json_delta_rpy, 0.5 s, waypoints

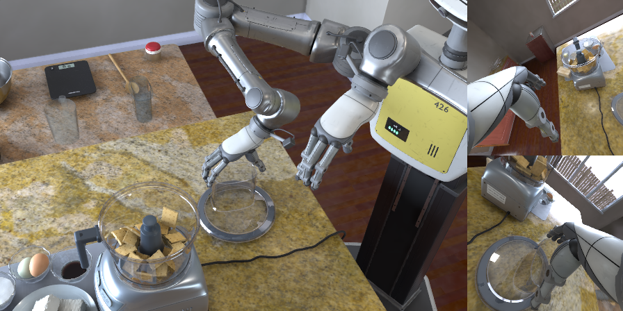R 464 -285 121, 0 0 -100, 89 -46 0, 104, tips 7 -25 127, 25 124 128, 7 124 128, -11 125 125. L 527 0 440, 0 0 -100, -100 0 0, 104, tips 9 10 133, 25 -112 135, 7 -113 135, -11 -113 131. Camera 1173 376 1157, -52 -49 -70, -72 70 4

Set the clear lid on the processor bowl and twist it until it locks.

{"right": {"position": {"x": -0.7, "y": 0.0, "z": -7.1}, "rotation": {"roll": 0.0, "pitch": -0.2, "yaw": 0.0}, "thumb": {"thumb_x": 1.4, "thumb_y": 6.7, "thumb_z": 2.2}, "index": {"index_x": 0.0, "index_y": -6.2, "index_z": 3.1}, "middle": {"middle_x": 0.0, "middle_y": -9.7, "middle_z": 6.0}, "ring": {"ring_x": 0.1, "ring_y": -11.6, "ring_z": 6.6}}, "left": {"position": {"x": -0.5, "y": 0.0, "z": 0.3}, "rotation": {"roll": -0.1, "pitch": -0.1, "yaw": 0.0}}}
